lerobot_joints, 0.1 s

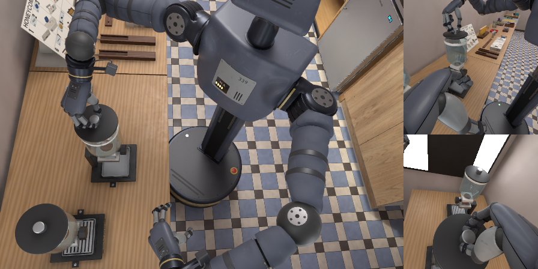R joints 26 72 -11 130 77 -74 39, 440 -266 1215, -6 26 -96, 98 18 -1, 19, tips 16 25 125, 26 58 125, 7 60 125, -10 43 56, -22 42 51. L joints 98 22 -123 55 -13 92 116, 506 111 1182, -65 0 -76, 10 99 -8, 76, tips 15 -1 124, 23 -92 125, 7 -92 126, -10 -40 65, -21 -39 59. Torso joints 871. Base. Camera 618 126 2020, -40 -13 -91, -59 79 15
{"right_j1.pos": 25.8, "right_j2.pos": 72.3, "right_j3.pos": -11.4, "right_j4.pos": 129.7, "right_j5.pos": 77.5, "right_j6.pos": -74.0, "right_j7.pos": 39.2, "right_grip.pos": 19, "right_thumb_x.pos": 16.1, "right_thumb_y.pos": 25.0, "right_thumb_z.pos": 124.5, "right_index_x.pos": 25.6, "right_index_y.pos": 58.0, "right_index_z.pos": 125.4, "right_middle_x.pos": 6.6, "right_middle_y.pos": 59.5, "right_middle_z.pos": 125.1, "right_ring_x.pos": -9.9, "right_ring_y.pos": 42.6, "right_ring_z.pos": 55.6, "right_little_x.pos": -21.8, "right_little_y.pos": 41.5, "right_little_z.pos": 50.9, "left_j1.pos": 98.5, "left_j2.pos": 21.6, "left_j3.pos": -123.0, "left_j4.pos": 55.3, "left_j5.pos": -13.0, "left_j6.pos": 92.3, "left_j7.pos": 115.7, "left_grip.pos": 79, "left_thumb_x.pos": 15.3, "left_thumb_y.pos": -1.2, "left_thumb_z.pos": 124.4, "left_index_x.pos": 23.4, "left_index_y.pos": -92.4, "left_index_z.pos": 125.4, "left_middle_x.pos": 6.6, "left_middle_y.pos": -92.5, "left_middle_z.pos": 125.6, "left_ring_x.pos": -9.9, "left_ring_y.pos": -39.8, "left_ring_z.pos": 65.4, "left_little_x.pos": -21.3, "left_little_y.pos": -38.8, "left_little_z.pos": 59.5, "t1.pos": 870.8, "forward.pos": 0.0, "left.pos": 0.0, "turn_left.pos": 0.0}

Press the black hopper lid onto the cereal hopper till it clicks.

{"right_j1.pos": 19.9, "right_j2.pos": 74.4, "right_j3.pos": -8.3, "right_j4.pos": 130.5, "right_j5.pos": 77.0, "right_j6.pos": -68.8, "right_j7.pos": 38.9, "right_grip.pos": 4, "right_thumb_x.pos": 20.5, "right_thumb_y.pos": 61.6, "right_thumb_z.pos": 109.6, "right_index_x.pos": 18.9, "right_index_y.pos": 34.8, "right_index_z.pos": 114.0, "right_middle_x.pos": 5.8, "right_middle_y.pos": 47.0, "right_middle_z.pos": 119.0, "right_ring_x.pos": -9.9, "right_ring_y.pos": 42.6, "right_ring_z.pos": 55.6, "right_little_x.pos": -21.0, "right_little_y.pos": 40.6, "right_little_z.pos": 51.6, "left_j1.pos": 98.5, "left_j2.pos": 21.7, "left_j3.pos": -123.0, "left_j4.pos": 55.5, "left_j5.pos": -13.0, "left_j6.pos": 92.2, "left_j7.pos": 115.7, "left_grip.pos": 79, "left_thumb_x.pos": 15.4, "left_thumb_y.pos": -1.5, "left_thumb_z.pos": 124.4, "left_index_x.pos": 23.4, "left_index_y.pos": -92.6, "left_index_z.pos": 125.3, "left_middle_x.pos": 6.5, "left_middle_y.pos": -92.7, "left_middle_z.pos": 125.6, "left_ring_x.pos": -10.0, "left_ring_y.pos": -39.9, "left_ring_z.pos": 65.2, "left_little_x.pos": -21.0, "left_little_y.pos": -38.8, "left_little_z.pos": 59.5, "t1.pos": 870.8, "forward.pos": 0.0, "left.pos": 0.0, "turn_left.pos": 0.0}
